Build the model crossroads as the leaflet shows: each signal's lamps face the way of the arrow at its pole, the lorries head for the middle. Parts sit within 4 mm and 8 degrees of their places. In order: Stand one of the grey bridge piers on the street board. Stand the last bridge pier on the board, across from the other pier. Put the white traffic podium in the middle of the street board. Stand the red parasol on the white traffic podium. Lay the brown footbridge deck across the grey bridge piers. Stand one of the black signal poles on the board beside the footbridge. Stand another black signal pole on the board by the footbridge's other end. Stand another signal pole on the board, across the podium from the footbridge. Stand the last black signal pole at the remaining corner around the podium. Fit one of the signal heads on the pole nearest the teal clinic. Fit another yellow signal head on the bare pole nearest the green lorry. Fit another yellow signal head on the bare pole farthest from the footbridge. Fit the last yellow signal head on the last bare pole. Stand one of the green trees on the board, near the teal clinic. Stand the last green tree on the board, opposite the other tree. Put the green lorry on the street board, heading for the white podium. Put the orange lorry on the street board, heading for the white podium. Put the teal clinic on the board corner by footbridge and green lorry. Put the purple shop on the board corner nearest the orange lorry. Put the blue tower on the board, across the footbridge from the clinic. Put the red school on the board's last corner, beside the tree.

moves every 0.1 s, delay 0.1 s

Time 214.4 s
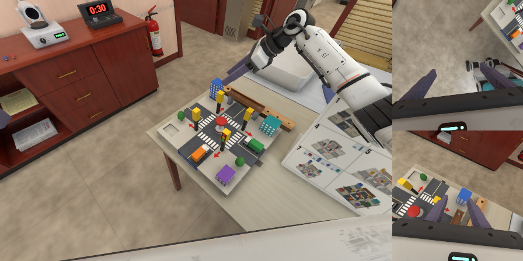C553 R531594386444579522536499593058e593557301 L408547288500600500599500513128e377489221

R523488467498471494500
R525488469499471494500
R526488471500471494500
R527488474501471494500
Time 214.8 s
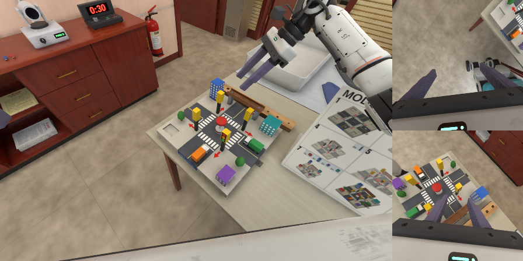C553 R541588371446584496492499600058e594550303 L408547288500600500599500513128e377489221

R528488477501470495500
R528487480501470495503e497473505
R529487482502471495500e502471502
R532487485503472495500e504472500
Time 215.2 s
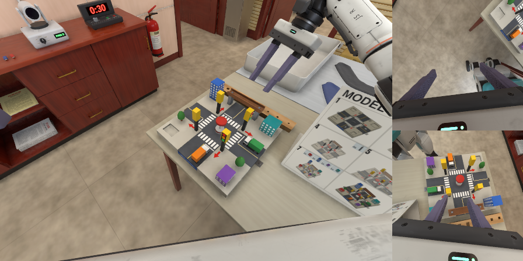C553 R553583361459588477449499586058e593541305 L408547288500600500599500513128e377489221

R532488488504471495500e503471499 Le500500499
R533487491504471496500e502469499
R533487492504471497500e504471496
R534487495505471497500e505474495
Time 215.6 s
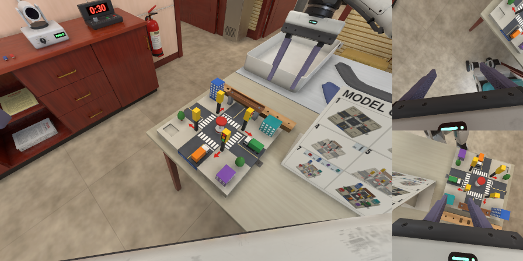C553 R567577355478592468417500556061e595528304 L408547288500600500599500513128e377489221

R535487497505471498500e506479494
R535487498505472499500e508484494
R535488500505471499500e510486490
R535488501505471499500e510483489
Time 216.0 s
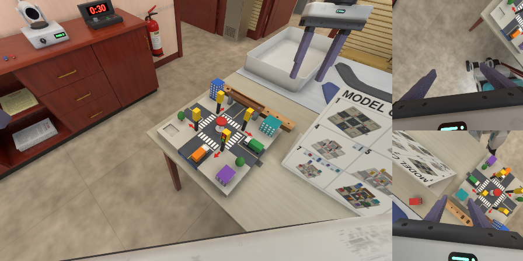C553 R583571354495595469401499515061e598518301 L408547288500600500599500513128e377489221

R535487501505471500500e512482487
R535487501505471501500
R535487501505471502500
R535487501505471502500
